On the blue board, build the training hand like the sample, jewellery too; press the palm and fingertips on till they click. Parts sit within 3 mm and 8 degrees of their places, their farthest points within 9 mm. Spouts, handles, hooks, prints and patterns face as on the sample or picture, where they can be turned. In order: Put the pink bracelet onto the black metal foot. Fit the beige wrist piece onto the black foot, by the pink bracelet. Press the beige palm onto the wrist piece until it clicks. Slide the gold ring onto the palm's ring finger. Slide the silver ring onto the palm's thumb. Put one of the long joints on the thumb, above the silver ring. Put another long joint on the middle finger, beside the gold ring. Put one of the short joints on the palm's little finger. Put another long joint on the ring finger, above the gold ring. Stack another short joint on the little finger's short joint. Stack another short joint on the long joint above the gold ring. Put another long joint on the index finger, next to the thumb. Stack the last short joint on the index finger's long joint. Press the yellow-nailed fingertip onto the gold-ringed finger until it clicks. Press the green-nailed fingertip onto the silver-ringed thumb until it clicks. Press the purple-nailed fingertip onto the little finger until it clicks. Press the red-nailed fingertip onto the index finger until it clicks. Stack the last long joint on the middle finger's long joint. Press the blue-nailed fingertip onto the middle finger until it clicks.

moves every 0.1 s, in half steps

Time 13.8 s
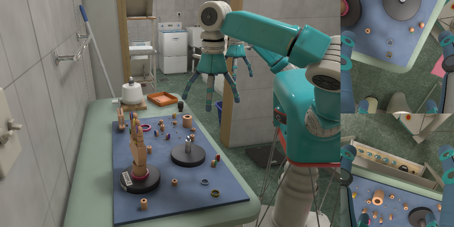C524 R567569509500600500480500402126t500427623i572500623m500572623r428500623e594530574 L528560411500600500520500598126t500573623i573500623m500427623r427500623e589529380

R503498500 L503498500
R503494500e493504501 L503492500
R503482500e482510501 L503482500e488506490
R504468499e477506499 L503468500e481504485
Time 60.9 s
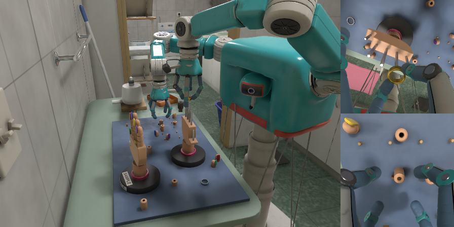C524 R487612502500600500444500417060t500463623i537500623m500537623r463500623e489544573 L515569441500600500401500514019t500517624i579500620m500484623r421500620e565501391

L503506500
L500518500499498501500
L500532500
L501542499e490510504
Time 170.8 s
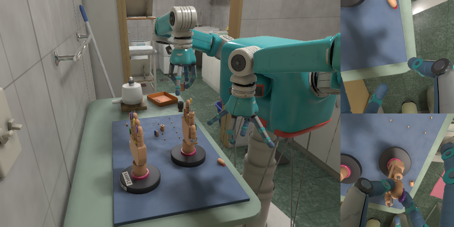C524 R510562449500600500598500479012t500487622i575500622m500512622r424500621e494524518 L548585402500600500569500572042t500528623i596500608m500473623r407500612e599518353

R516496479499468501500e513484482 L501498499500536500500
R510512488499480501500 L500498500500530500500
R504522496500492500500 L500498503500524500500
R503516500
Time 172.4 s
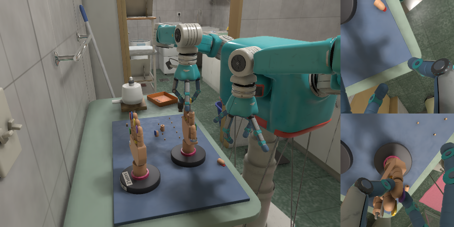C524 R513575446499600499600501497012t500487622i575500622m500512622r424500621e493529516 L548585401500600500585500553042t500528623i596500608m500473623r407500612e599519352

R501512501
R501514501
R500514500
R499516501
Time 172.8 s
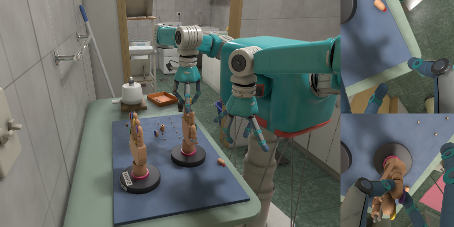C524 R513576446499600498600501497012t500487622i575500622m500512622r424500621e493530516 L548585401500600500585500553042t500528623i596500608m500473623r407500612e599519352

R499516501
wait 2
R500504500
R500500500
R500498500
R501494501
hold
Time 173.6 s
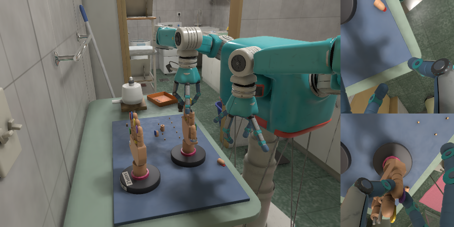C524 R513577446499600499600501497012t500487622i575500622m500512622r424500621e493530516 L548585401500600500585500553042t500528623i596500608m500473623r407500612e599519352

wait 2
Rt500509495m500486492
Rt500501500m500499500
Rt500499500m500501500
Rt500498500m500502500
Rt500497499m500503499
Rt500494500i506500497m500506500r494500497
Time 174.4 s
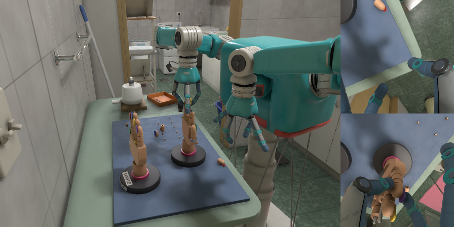C524 R513576446499600499600501497018t500484622i575500622m500516623r424500621e493530516 L548585401500600500585500553042t500528623i596500608m500473623r407500612e599519352

Ri512500493m500506500r489500494
Ri516500490r488500493
Ri513500491r489500493
Ri510500493r491500494
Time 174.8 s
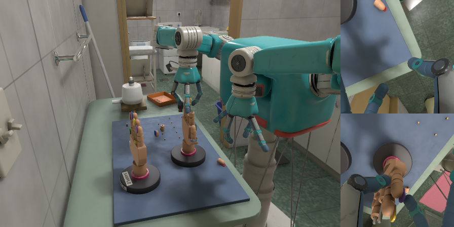C524 R513577446499600499600501497029t500479623i590500614m500521623r412500615e493530516 L548585401500600500585500553042t500528623i596500608m500473623r407500612e599519352

Ri506500495r493500494
Rr495500496
hold
Ri501500499r497500497
Rr498500498
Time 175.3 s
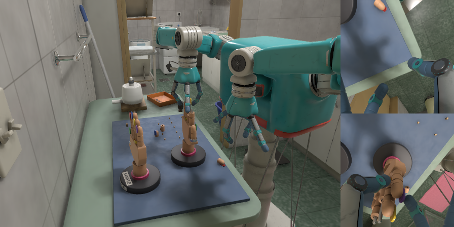C524 R513577446499600499600501497029t500479623i596500609m500522623r405500610e493530516 L548585401500600500585500553042t500528623i596500608m500473623r407500612e599519352

R500490500 L501500501500502500500
R500478500r498500498 L500502506500506500500
R501460501e506474503 L500506511500514500500
R501438504497502500500 L498512516500524500500
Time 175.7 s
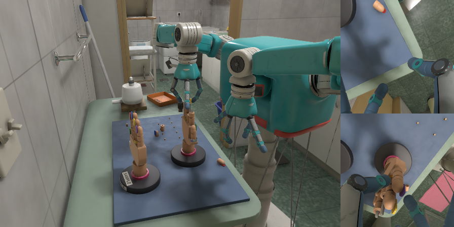C524 R513572446499600499600501497029t500479623i596500609m500522623r406500610e494527516 L548586402500600500588500548042t500528623i596500608m500473623r407500612e598519352

R500428508490504495500 L498518518500532500500
R495436515482508490500 L498520521500536500500
R489444521475512485500 L498520524500538500500
R489450524471514484500 L498520524500538500500
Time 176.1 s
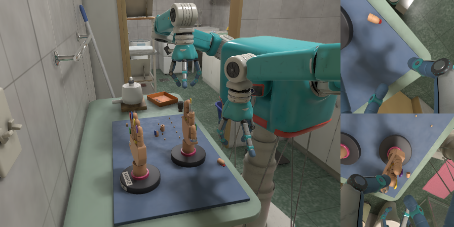C524 R512558449505599486599494491029t500479623i596500609m500522623r406500610e492523524 L547591407501600500597499523042t500528623i596500608m500473623r407500612e593522353

R492452524471512484500 L496518523499538501500e476508506
R492454524472512482500 L496520523500538500500e473504512
R489454524472512479500 L496520523500538500500e473510509
R489454524472512479500 L496520523500536500500
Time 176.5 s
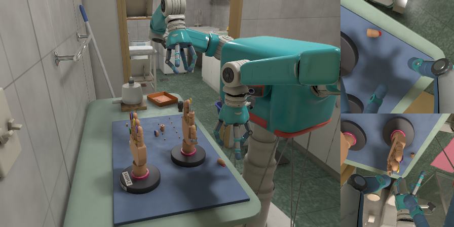C524 R510548453516592464596477485029t500479623i596500609m500522623r406500610e488526538 L546596412500600500600500494042t500528623i596500608m500473623r407500612e587524355

R491454522472512479500 L498520524500536500500
R491454522474512478500e495512556 L499520523500538500500
R491456522475510479500 L498520521500538500500
R494458520477508481500 L498520521500536500500
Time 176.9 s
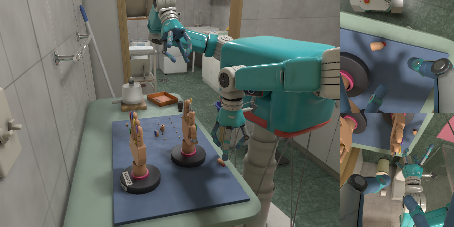C524 R507539458525579445590460483029t500479623i596500609m500522623r406500610e487529551 L545601417500600500594500466042t500528623i596500608m500473623r407500612e581528357

R495466515481506482500 L496520523500536500500
R495478510488506487500 L498520524500538500500
R498488507 L496520523500538500500e474508516
R500492503499500499500 L498520521500538500500e476510515
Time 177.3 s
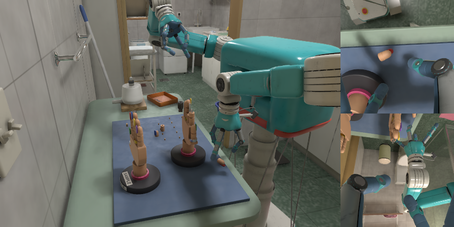C524 R506533460530571436585450484029t500479623i596500609m500522623r406500610e486532556 L544606422501600500581499441042t500528623i596500608m500473623r407500612e575531360

R501496501 L498520521500536500500e477514513
L498518521500534500500
L498514518500528500500
L500508511501518501500
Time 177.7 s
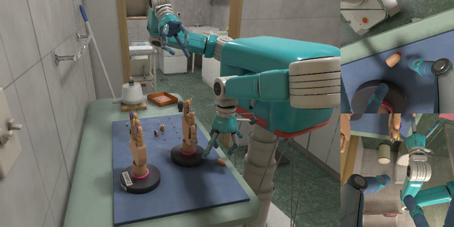C524 R506533460530570436585449484029t500479623i596500609m500522623r406500610e486532556 L544611426501600500563500422042t500528623i596500608m500473623r407500612e571534363

L501504504501510501500
L501500501
hold
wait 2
Rt500497501i499500500m500503501r498500498
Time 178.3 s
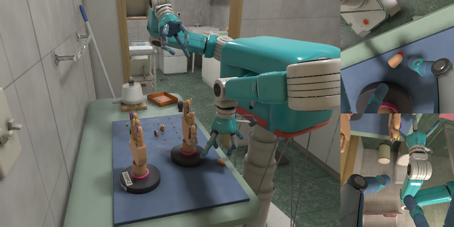C524 R506533460530571436585450484029t500479623i596500609m500522623r406500610e486532556 L543611427500600500559500420042t500528623i596500608m500473623r407500612e570535363

Rt500485505i494500505m500515505r504500503
Rt500467505i486500510m500533505r512500509
Rt500460501i481500513m500543500r518500511
Rt500464495i482500510m500537495r516500508
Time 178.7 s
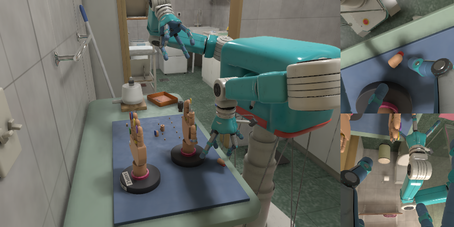C524 R506533460530571436585450484101t500443627i581500619m500557628r421500621e486532556 L543611427500600500559500420042t500528623i596500608m500473623r407500612e570534363

Rt500478495m500523495r510500504
Rt500490497r503500501
Ri498500501r499500498
Rr497500498
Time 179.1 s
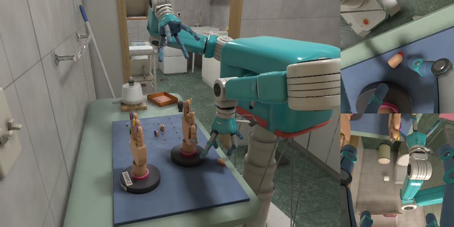C524 R506533460530571436585450484126t500428623i573500623m500573623r431500626e486532556 L543611427500600500559500420042t500528623i596500608m500473623r407500612e570534363

Rr496500497 L501504501
Rr496500497 L501512501
Rr496500497 L503524503
Rr496500497 L501534504499500499500
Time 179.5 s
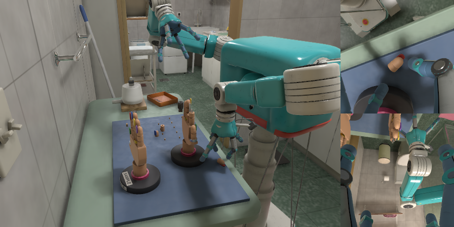C524 R506533460530571436585450484126t500427623i573500623m500573623r431500626e486532556 L544616427500600500560500420042t500528623i596500608m500473623r407500612e570537364

Rr496500497 L500538503
Rr496500497 L501532501
Rr496500497 L503524500
Rr496500497 L501518501
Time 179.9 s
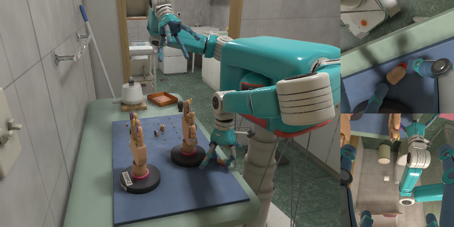C524 R506533460530571436585450484126t500427623i573500623m500573623r432500626e486532556 L543623427501600500560499420042t500528623i596500608m500473623r407500612e568542365

Rr496500497 L501512501
Rr496500497
Rr496500497
Rr496500497 L503498500t500495500m500505500
Rr496500497 Lm500506500
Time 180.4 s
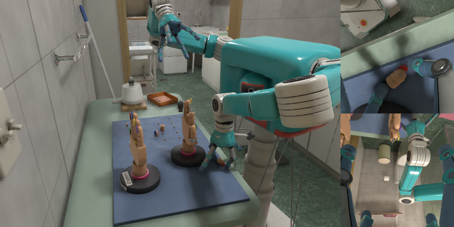C524 R506533460530571436585450484126t500427623i573500623m500573623r432500626e486532556 L544624427501600500560500420040t500527623i596500608m500473623r407500612e567543365

Rr496500497 Lt500494500
Rr496500497 Lt500494500m500506500
Rr496500497 Lt500495500m500506500
Rr495500497 Lt500494500m500507500
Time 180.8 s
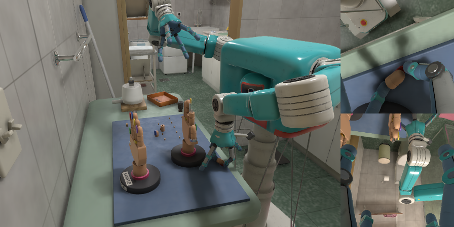C524 R506533460530571436585450484126t500427623i573500623m500573623r432500626e486532556 L543624427500600500560500420028t500519623i596500608m500478624r407500612e567543365

Rr495500497 Lt500494500m500508499
Rr495500497 Lt500494500m500508499
Rr496500497 Lt500494499m500503498
Rr496500497 Lt500497498m500506497
Rr496500497 Lt500495497i497500503m500512495r498500498
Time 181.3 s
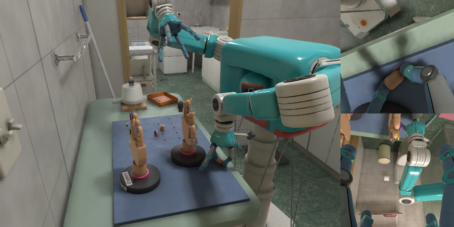C524 R506533460530571436585450484126t500427623i573500623m500573623r432500626e486532556 L544624427501600500560500420021t500514624i596500608m500479624r407500612e567543365

Rr496500497 Li495500504r501500500
Rr495500497 Li495500504m500511496r502500501
Rr495500497 Li495500504r501500501
Rr495500497 Li495500504
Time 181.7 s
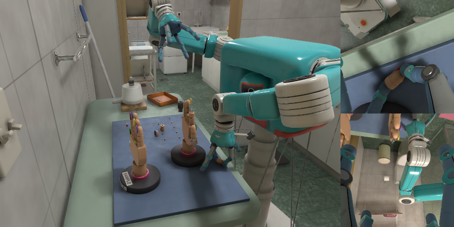C524 R506533460530571436585450484126t500427623i573500623m500573623r432500626e486532556 L544624427501600500560500420020t500514623i591500613m500481624r412500615e567543365

Rr496500497 Li495500504r499500499
Rr496500497
Rt500504500i496500500m500495500r500500497 L500498500
Rt500512500i488500500m500488500r508500497 L500488503501496501500i501500499r502500501
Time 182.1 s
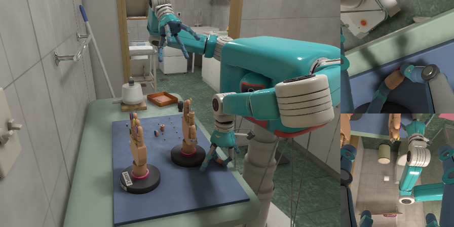C524 R506533460530571436585450484126t500428623i572500623m500572624r431500626e486532556 L544624427501600500560500420020t500515623i587500616m500481624r411500615e567543365

Rt500512500r508500497 L500476506503492503500r503500502
Rt500510499i490500499m500490499r505500497 L500464511504482502500i501500499r504500502
Rt500507500i489500500m500490500r508500499 L498456518506472503500i498500501r504500502
Rt500505500i489500500m500489500r510500500 L497454520508466503500
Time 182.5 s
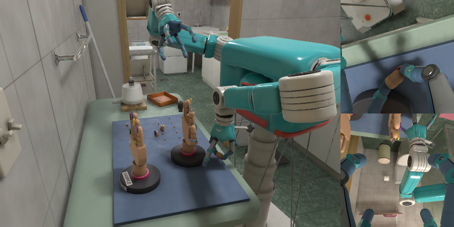C524 R506533460530571436585450484102t500442623i557500623m500557623r442500623e486532556 L543617429499600503570503428020t500515623i587500616m500482624r416500617e568540364

Rt500505500i488500500m500488500r511500500 L497456520511464503500t500494497i497500502r502500501
Rt500506500i489500500m500489500r511500500 L497460520511464503500
Rt500507500i488500500m500489500r511500500 L497460520511464500500e504480502
Rt500508500i488500500m500488500r511500500 L495462518511466500500
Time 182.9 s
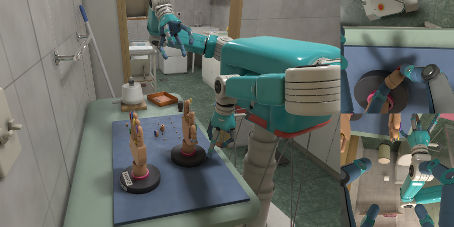C524 R506533460530571436585450484081t500450623i544500623m500544623r455500624e486532556 L542609434496599510587509451020t500515623i584500618m500481624r417500618e570536364

Rt500508500i488500500m500488500r512500500 L495462518513466502500
Rt500508500i488500500m500488500r512500500 L495464518511464500500
Rt500511500i494500500m500494500r511500500 L494464517513464499500
Rt500512500i495500500m500494500r506500500 L492464515513464499500
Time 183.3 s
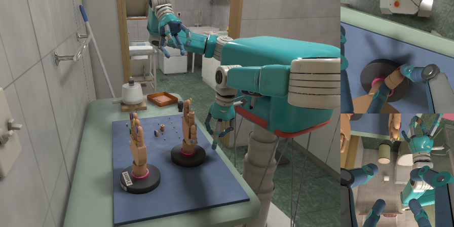C524 R506533460530571436585450484058t500460623i531500623m500531624r468500624e486532556 L540601438492598518596512477020t500515623i584500618m500481624r417500618e571533363

Rt500512500i497500500r504500500 L492464515513466496500
Rt500504499i490500498m500490498r509500498 L492466515513466496500
Rt500503500i499500500m500498500r501500500 L492466515514464498500
Rt500502500 L494466514513466496500
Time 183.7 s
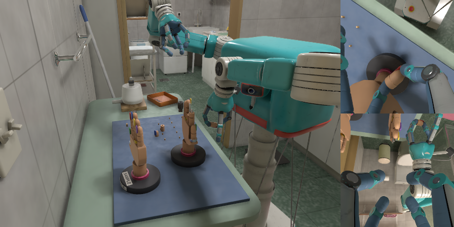C524 R506533460530571436585449484042t500470623i525500623m500525623r475500623e486532556 L538594441488596525599511505020t500515623i584500618m500481624r417500618e573531362

Rr497500500 L493466513514466495500e507484499
Rm500502500 L490468512514466495500e507484499
L490468512514466495500
L490468510516466493500
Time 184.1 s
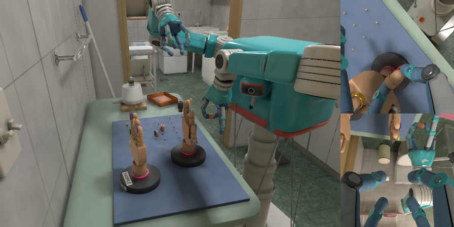C524 R506533460530571436585450484042t500472623i528500623m500527623r472500623e486532556 L536587444485594531595504531020t500515623i584500618m500481624r417500618e574528362

L490466510516466493500
L490466510514468492500
L490468510516468491500
L488468508516468491500
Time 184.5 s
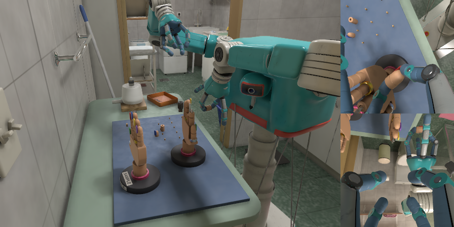C524 R506533460530571436585450484042t500472623i528500623m500528623r472500623e486532556 L533580446483591538584493554020t500515623i584500618m500481624r417500618e575526362

L487468507516468491500
L487468507517468489500
L487468507517468489500
L487468507517468489500e508484500
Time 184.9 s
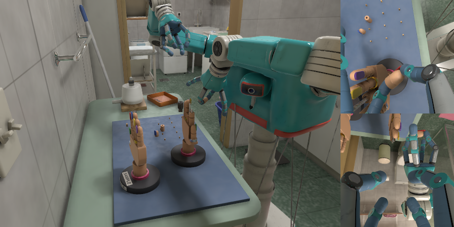C524 R506533460530571436585450484042t500472623i528500623m500528623r472500623e486532556 L530573447480587545567479571020t500515623i584500618m500481624r417500618e577525361

L487468504517470489500e508486500
L487468504517470489500
L484468504517470486500
L484468504519470485500
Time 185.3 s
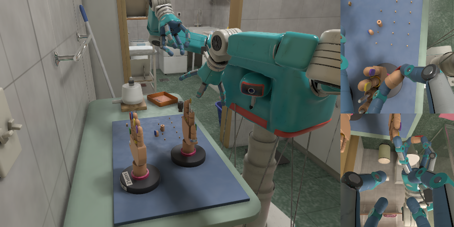C524 R506533460530571436585450484042t500472623i528500623m500528623r472500623e486532556 L526566448476583551546463581020t500515623i584500618m500481624r417500618e578522361

L484468504519470485500
L486468502517472486500
L484466501519472485500
L483466499519472485500
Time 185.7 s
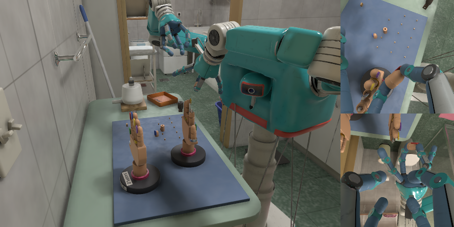C524 R506533460530571436585450484042t500472623i528500623m500528623r472500623e486532556 L522560449474578557522447582020t500515623i584500618m500481624r417500618e579521361

L483468499519472485500
L483468499520474484500
L482468498520474484500
L482468498519474482500
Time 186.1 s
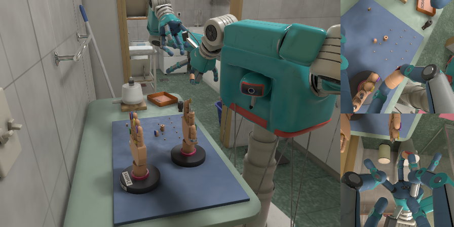C524 R506533460530571436585450484042t500472623i528500623m500528623r472500623e486532556 L518553448471572563498434575020t500515623i584500618m500481624r417500618e580521361

L482468498520474481500
L482470498519476482500
L483472497517480484500
L490478498513486488500e503490503
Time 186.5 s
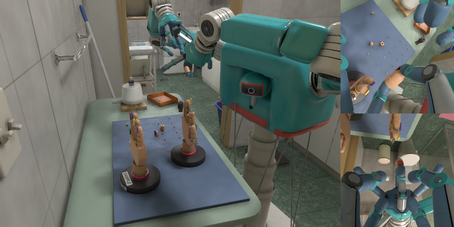C524 R506533460530571436585450484042t500472623i528500623m500528623r472500623e486532556 L513547448469567567476426563020t500515623i584500618m500481624r417500618e580520361

L494488500507490493500e504492502
L497492500
hold
L503496500500500500500
